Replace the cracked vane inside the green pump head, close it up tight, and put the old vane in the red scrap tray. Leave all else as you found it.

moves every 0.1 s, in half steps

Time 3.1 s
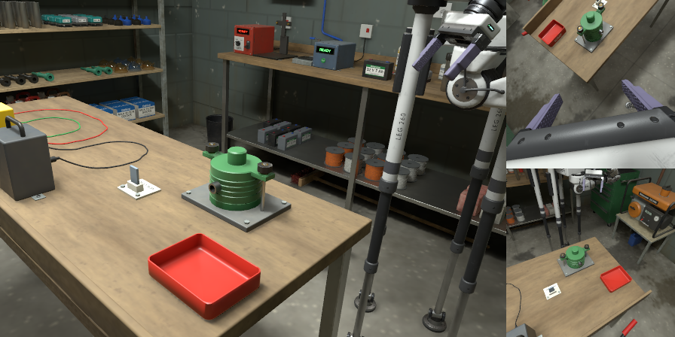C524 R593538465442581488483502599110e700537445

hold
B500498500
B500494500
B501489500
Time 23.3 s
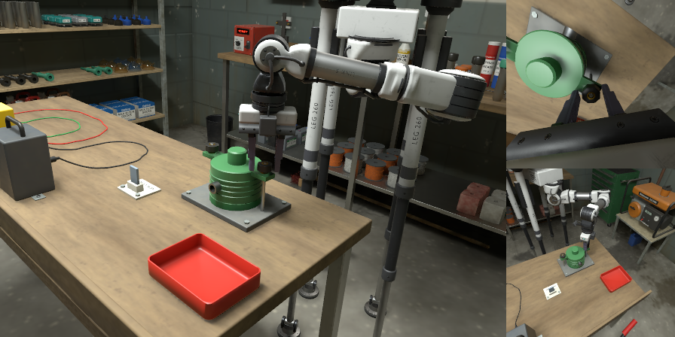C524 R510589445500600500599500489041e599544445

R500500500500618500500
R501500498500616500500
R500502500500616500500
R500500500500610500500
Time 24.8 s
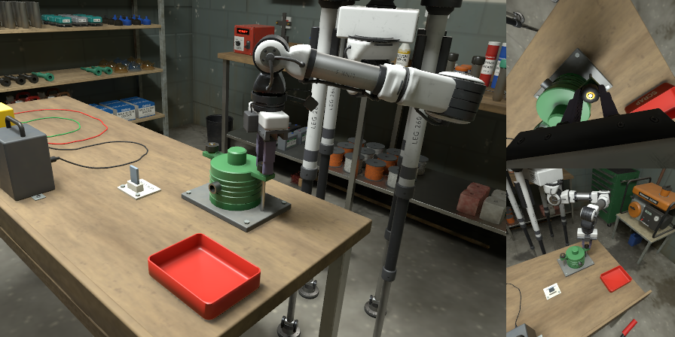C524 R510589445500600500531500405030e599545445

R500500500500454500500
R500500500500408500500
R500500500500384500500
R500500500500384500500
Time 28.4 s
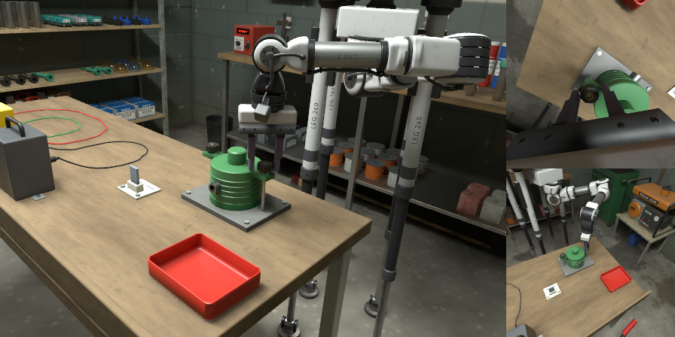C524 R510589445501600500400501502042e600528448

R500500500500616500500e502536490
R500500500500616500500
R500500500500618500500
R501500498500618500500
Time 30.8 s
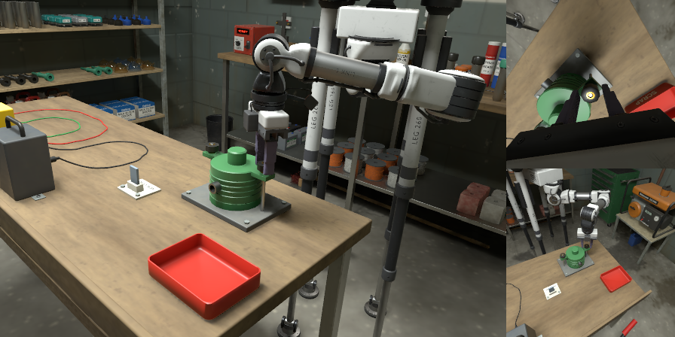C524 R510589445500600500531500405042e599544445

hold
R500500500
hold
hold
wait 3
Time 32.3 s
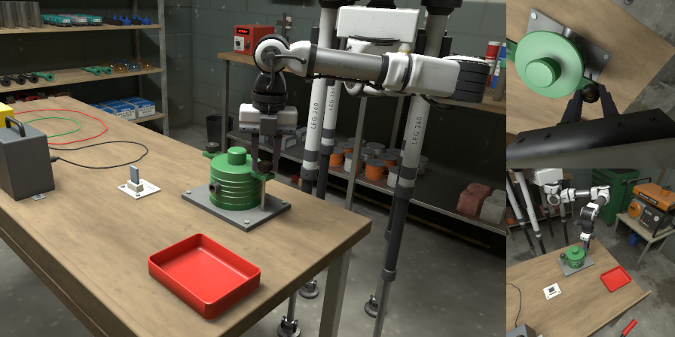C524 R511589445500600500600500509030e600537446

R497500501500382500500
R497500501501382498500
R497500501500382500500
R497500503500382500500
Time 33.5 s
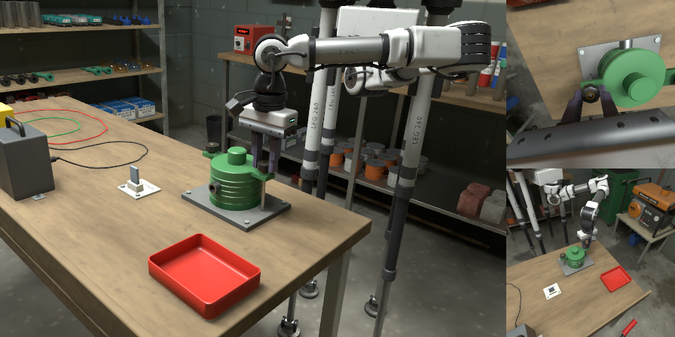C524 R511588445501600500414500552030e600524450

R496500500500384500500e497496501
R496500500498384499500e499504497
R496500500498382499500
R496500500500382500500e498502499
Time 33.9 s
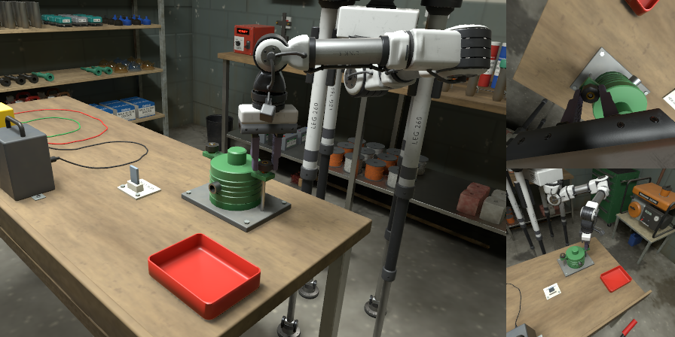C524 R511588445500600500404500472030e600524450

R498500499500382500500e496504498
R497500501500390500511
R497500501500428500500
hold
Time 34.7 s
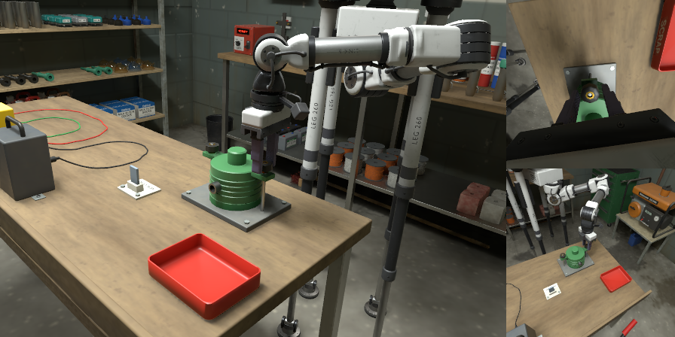C524 R510588445500600500438500421041e600523450

R500500500500608500500
R501500498500612500500
R500500500500614500500
R500500500500614500500
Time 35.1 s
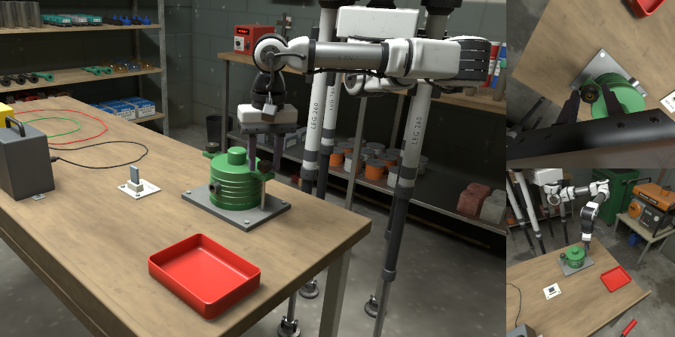C524 R510588445500600500401500488041e600530448

R500500500500614500500
R500500500499612502500
R500500500499612502500
R501500498500612500500
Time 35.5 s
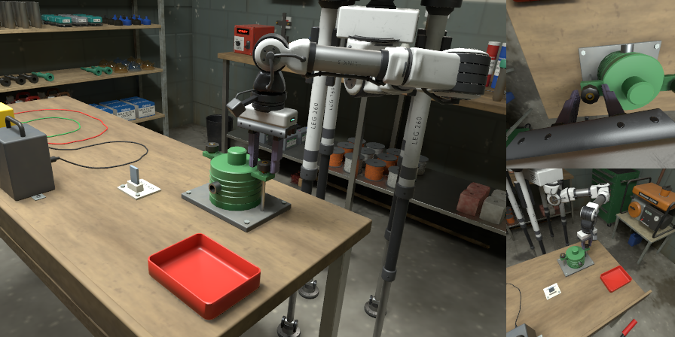C524 R510588445500600500422500563041e600535447

R500500500500614500500e496528494
R500500500500614500500
R500500500500614500500
R500500500500612500500
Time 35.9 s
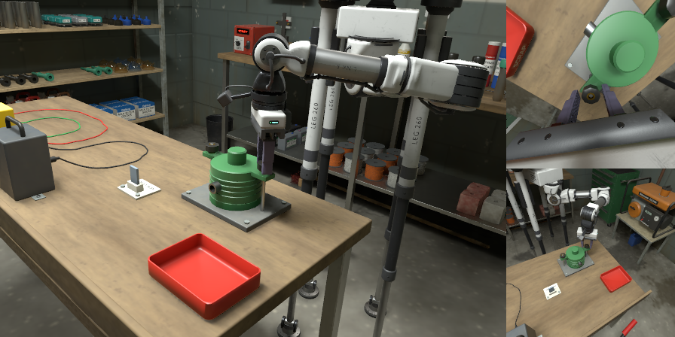C524 R510588445500600500492500600041e599540446

R500500500500612500500
R500500500500614500500
R500500500500614500500e500500500
R500500500500614500500e504490502
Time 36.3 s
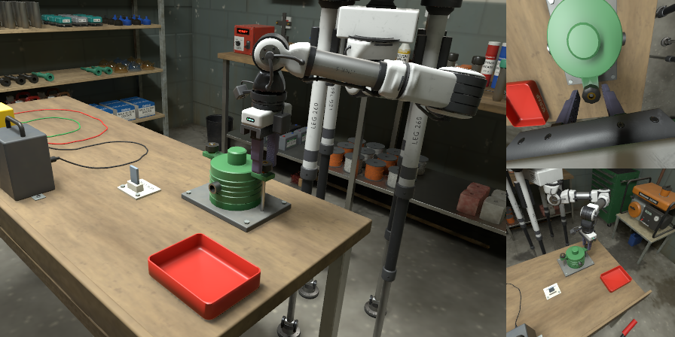C524 R510588445500600500566500575041e599543445

R500500500500612500500
R500500500500606500500
R500500500500568500500
R500500500500528500500
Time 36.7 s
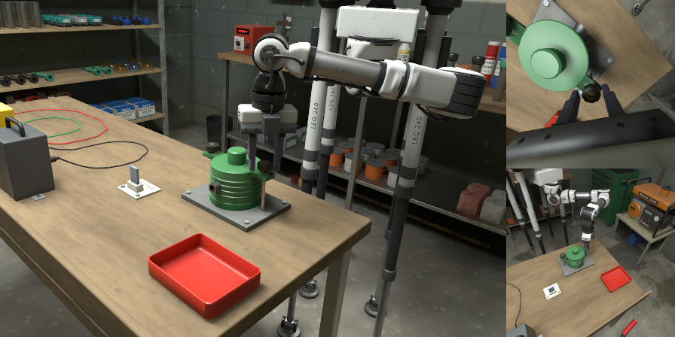C524 R510588445500600500599500516041e599543445

hold
R500500500500500500480
hold
hold
hold
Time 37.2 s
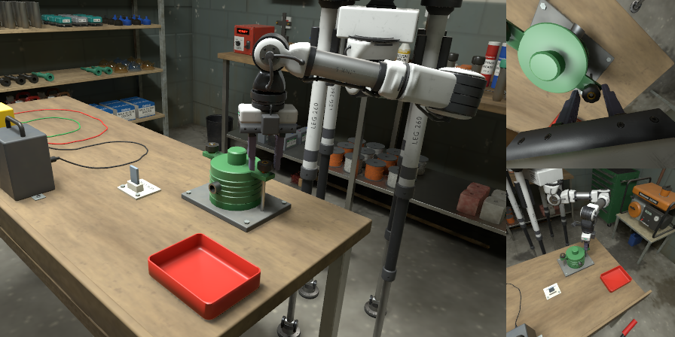C524 R510588445500600500599500514037e599543445

hold
hold
hold
hold
R498500499500456500500
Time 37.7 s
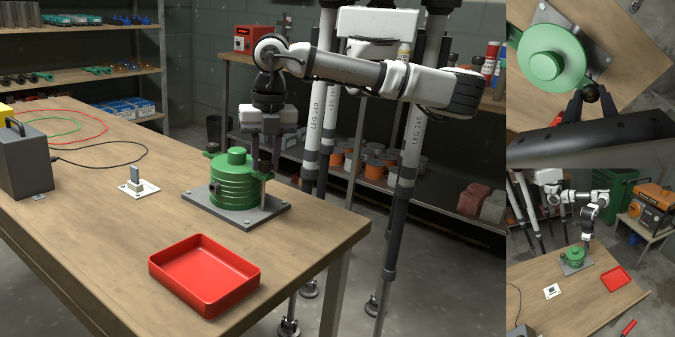C524 R510588445501600500599499516030e599543445

R498500499500412500500
R498500499500390500500
R498500499500390500500
R498500499500390500500
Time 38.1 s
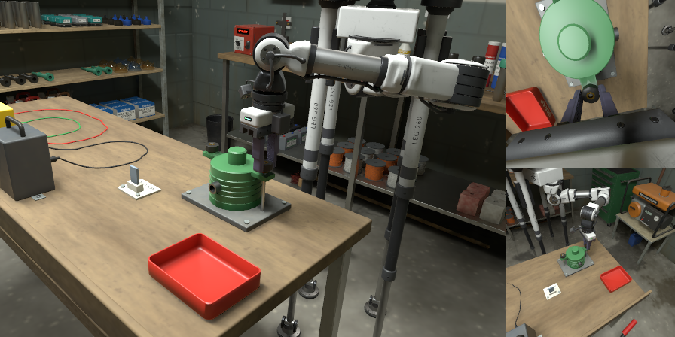C524 R511588445501600500561500579030e599539446

R498500499500390500500
R497500501500390500500
R497500501500388500500
R497500501500388500500
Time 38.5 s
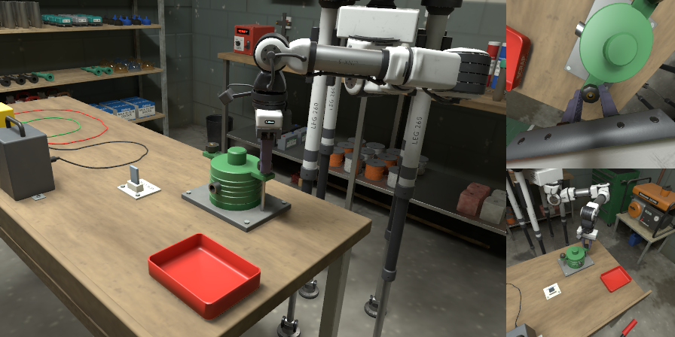C524 R511588445500600500488500599030e600534447

R497500501500390500500e502478505
R497500501500390500500
R497500501500388500500
R497500501500388500500
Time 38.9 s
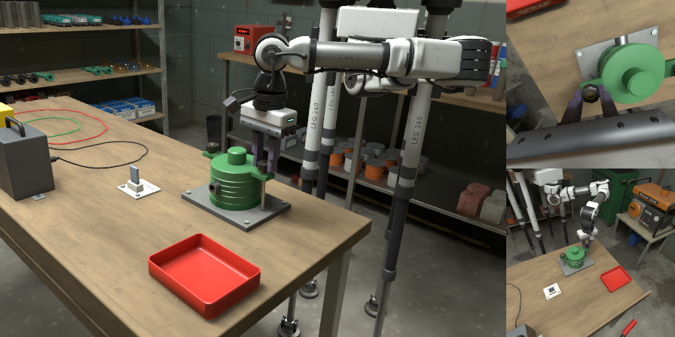C524 R511588445500600500421500562030e600529448

R497500501500390500500
R497498501501390498500
R497498501501390498500e495478507
R497496501500388500500e496504498
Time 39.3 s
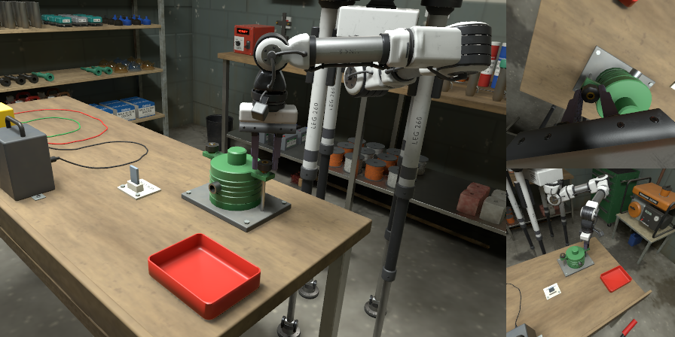C524 R511588445500600500401500489030e600523450

R497496501500388500500
R497496501500390500500e496502498
R497496501500396500500e499506497
R497496501500432500500
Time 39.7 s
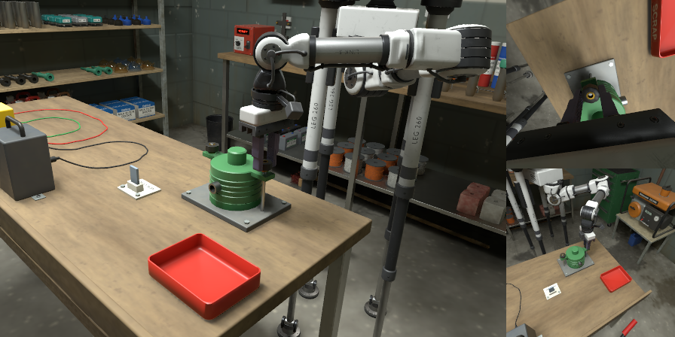C524 R511587445500600500434500425030e600525450

hold
R497500501500496500500
hold
R497498501
R497492501
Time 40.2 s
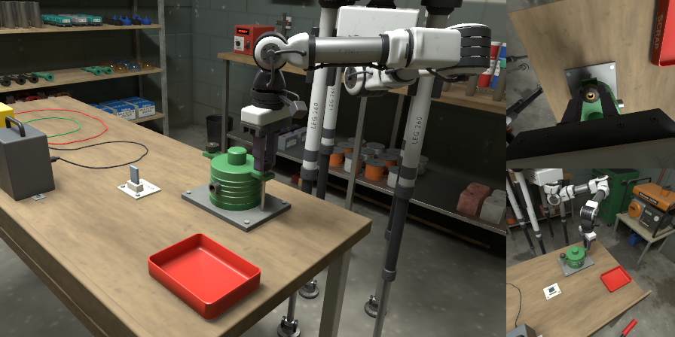C524 R510587445501600500438500421030e600524450

R500484500
R500470500
R500458500500502500500
R507456499500510500500
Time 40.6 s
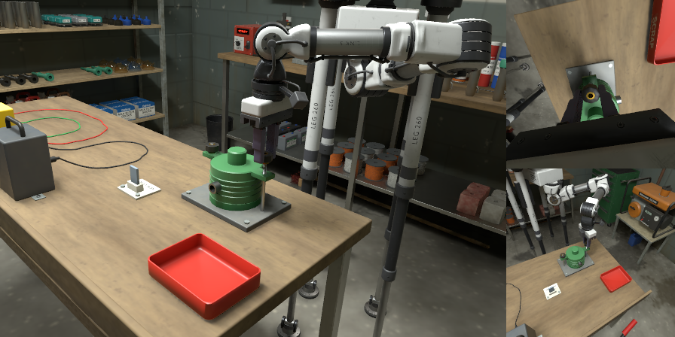C524 R510582445500600500438500422030e600522451

R521464496500524500500
R542484488500546500500
R562508483500566500500e557536503
R574534480500584500500e570556504
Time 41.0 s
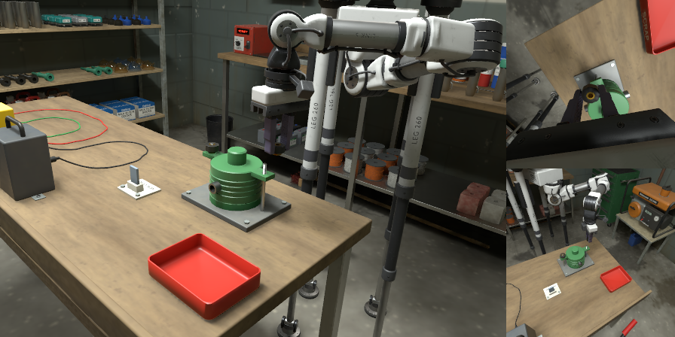C524 R518578443500600500417500444030e607524452

R579552480500596500500e573564508
R573570482500602500500e568570510
R564582484500604500500e561574511
R551590488500600500500
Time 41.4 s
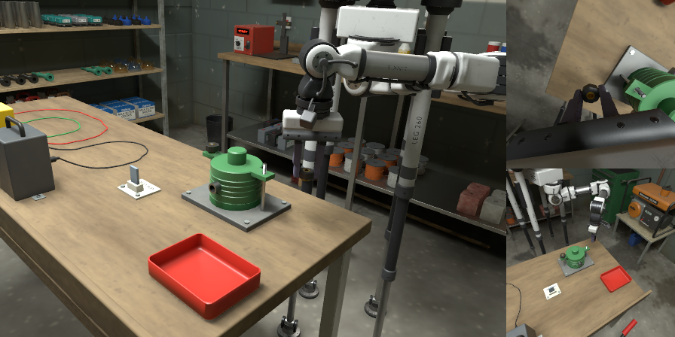C524 R533592440500600500401500510030e622538454

R542592490498592499500
R529588493498574499500
R520578494500552500500
R511560496500528500500
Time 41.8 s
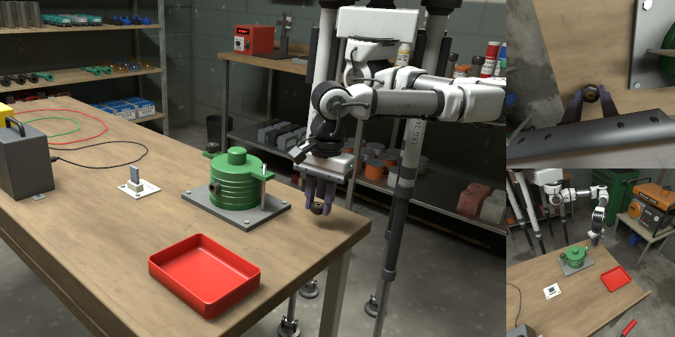C524 R540610438500600500420500560030e628550456

R505542498500512500500
R500524500
R500512500500500500516
hold
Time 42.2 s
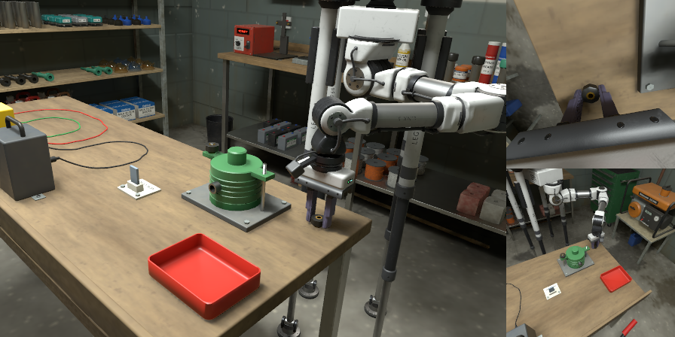C524 R541615438500600500423500564030e628552456

hold
hold
hold
hold
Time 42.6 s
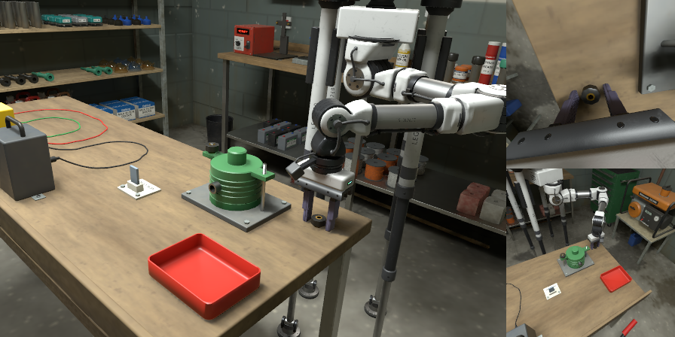C524 R541616438500600500423500564046e628553456

hold
R500492500
R500480500500502500500
R497464503500512500500
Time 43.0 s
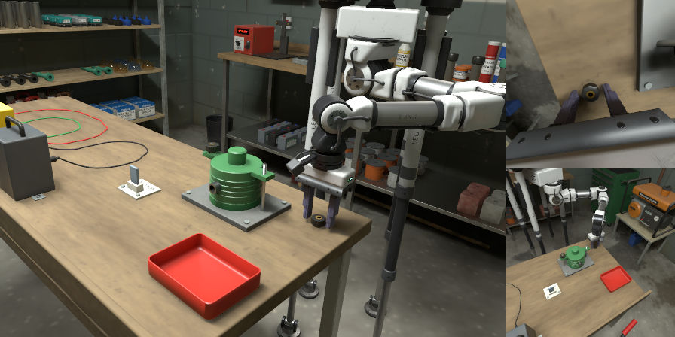C524 R541613438500600500424500565046e628552456

R491450505500524500500
R482438512500546500500
R474434515500568500500
R468434519500586500500
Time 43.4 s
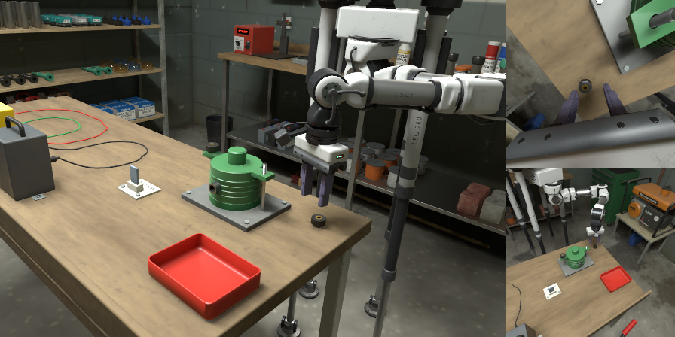C524 R536601440500600500453500588046e626546455

R463436521500596500500e466484483
R461436524500602500500e456488481
R461438524500604500500
R461438524500606500500e457462488
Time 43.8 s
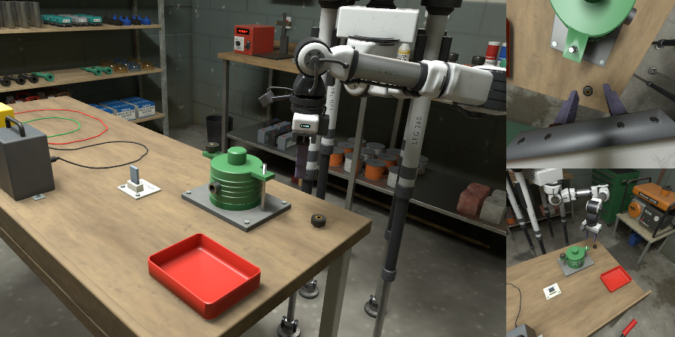C524 R528588445500600500524500597046e618542451

R459438524500604500500e460450491
R456442525500604500500e456454492
R454452526500604500500e450456494
R448466530500604500500e441472490
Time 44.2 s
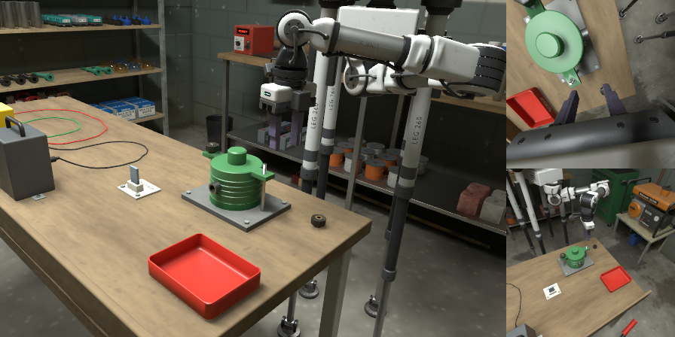C524 R519576450500600500583500556046e609533450

R442478533500604500500e433494484
R436490537500604500500e433484488
R433498538500604500500e428486490
R433500538500604500500e424502489
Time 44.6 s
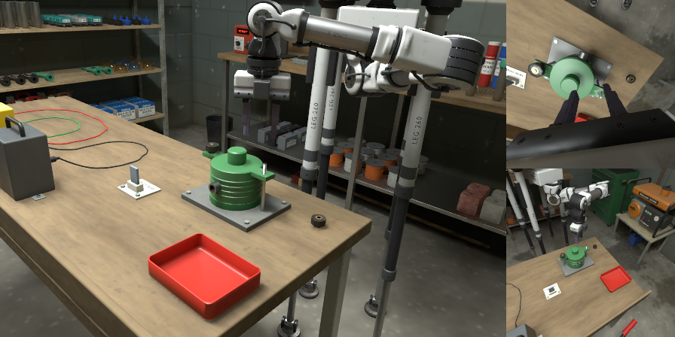C524 R505574458501600500599499485046e595530447

R433502538500604500500
R433502538500604500500e425500496
R432502540500604500500e427488503
R433502538502602501500e429496504
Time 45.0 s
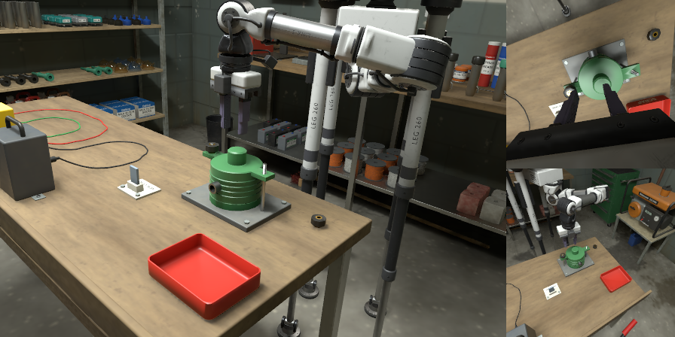C524 R491575466501600500562499422046e579530446

R436506536502596501500
R448510530500580500500
R462514523499562502500
R477518514499538502500
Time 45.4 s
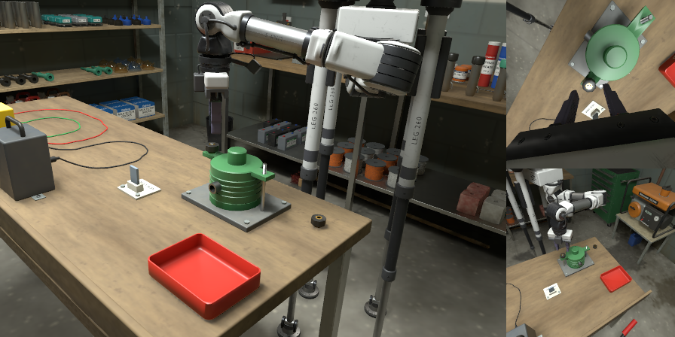C524 R481577471501600500514500401046e567533446

R489520506500518500500
R495516502500506500500
R498512499
hold
